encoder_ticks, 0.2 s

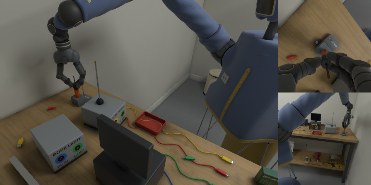R joints 131 4 -146 72 -55 58 -27, 922 -88 124, -7 -1 -100, -100 0 7, 10, tips 0 -17 176, 15 12 177, -15 19 178. Torso joints 467. Base. Camera 715 666 552, -13 -83 -55, -99 13 3
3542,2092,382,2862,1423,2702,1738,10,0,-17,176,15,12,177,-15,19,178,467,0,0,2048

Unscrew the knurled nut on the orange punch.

3544,2083,380,2862,1412,2697,1478,0,0,-5,171,15,8,175,-15,7,174,467,0,0,2048
